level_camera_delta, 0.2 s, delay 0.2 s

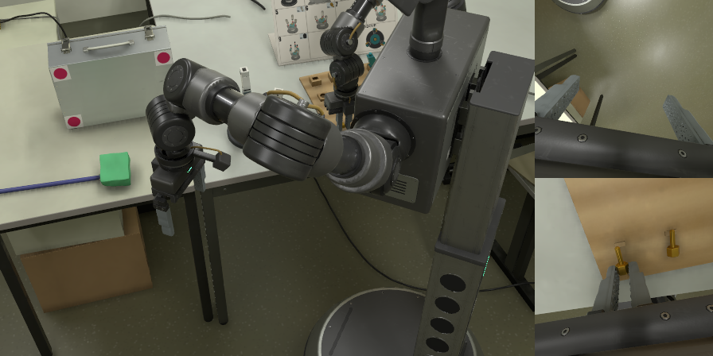R 180 1453 1635, 0 100 0, 96 0 28, 15. L -186 1011 922, 0 100 0, -42 0 -91, 110. Base. Camera 1494, -2 71 70, 100 3 0

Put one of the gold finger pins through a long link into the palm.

R453425502501538500485 L500500500 B500500500
